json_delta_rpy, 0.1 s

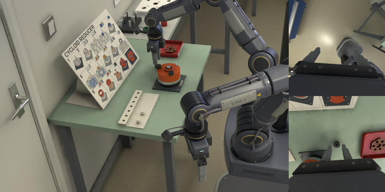R 561 -299 48, 0 0 -100, -2 -100 0, 33. L 202 461 200, 0 0 -100, 47 -88 0, 110. Base. Camera -10 1367 1186, 29 -74 -61, -95 -30 -9

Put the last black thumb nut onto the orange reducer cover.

{"right": {"position": {"x": 0.0, "y": -0.1, "z": -6.9}}}
